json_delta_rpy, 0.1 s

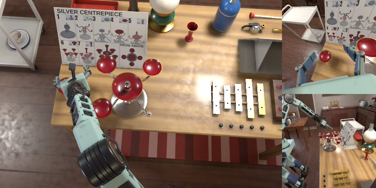R 575 379 210, 63 33 -71, 48 -88 2, 110. Base. Camera 69 57 1381, 35 2 -94, 7 -100 1

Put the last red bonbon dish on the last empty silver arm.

{"arm": {"position": {"x": -5.4, "y": 8.0, "z": -18.7}}}
